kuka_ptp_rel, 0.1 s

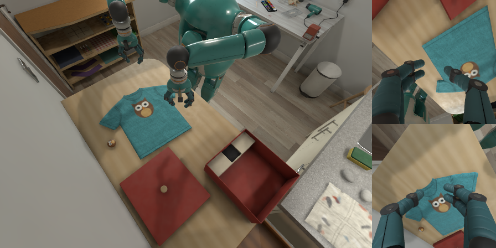R joints 111 51 -82 90 -70 91 107, 469 -104 191, 0 -1 -100, -70 71 0, 38, tips 0 -29 145, 12 27 146, -12 27 146. L joints 118 65 -101 83 -63 86 -9, 510 261 202, 0 0 -100, 70 -71 0, 38, tips 0 29 145, 12 -26 146, -12 -26 146. Torso joints 486. Base. Camera 821 573 799, -37 -32 -87, -68 74 1

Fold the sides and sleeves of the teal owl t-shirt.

R: PTP_REL {A1 -0.89, A2 -0.87, A3 -0.10, A4 0.21, A5 -0.90, A6 -0.81, A7 -1.87}
R: GRIP(43.9)
L: PTP_REL {A1 -0.96, A2 -0.35, A3 -0.50, A4 0.05, A5 -0.52, A6 -1.14, A7 2.34}
L: GRIP(44.0)
